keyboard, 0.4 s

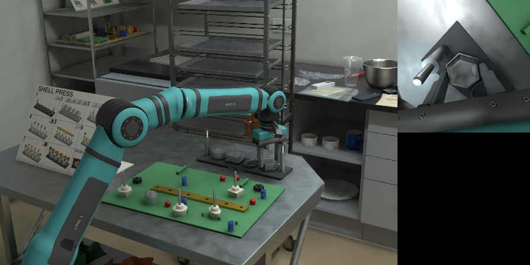R 220 758 1746, 0 100 0, -89 0 -45, 57. Camera 799, -1 35 94, 100 3 0

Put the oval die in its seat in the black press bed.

> a28 r38 s16
